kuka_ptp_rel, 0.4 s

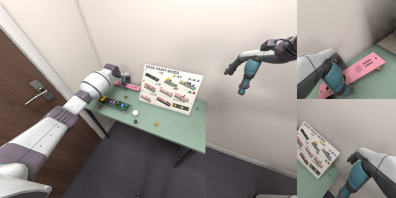R joints 78 67 -35 128 -116 92 -132, 616 -319 369, 0 0 -100, 100 0 0, 119, tips 21 -14 152, 30 130 154, 6 130 155. L joints 67 35 -36 70 47 -59 2, 905 339 25, 1 1 -100, -97 23 0, 47, tips 21 -12 153, 22 -105 155, 9 -54 93. Torso joints 483. Base. Head 9 48. Camera 192 12 646, 67 11 -74, 16 -99 0

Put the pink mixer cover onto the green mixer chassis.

L: PTP_REL {A1 0.16, A2 -0.01, A3 -0.21, A4 0.14, A5 -0.45, A6 -0.30, A7 0.20}
L: GRIP(45.2)
L: SET_thumb({thumb_x 0.0, thumb_y -3.0, thumb_z 0.0})
L: SET_index({index_x 0.0, index_y 2.2, index_z 0.0})
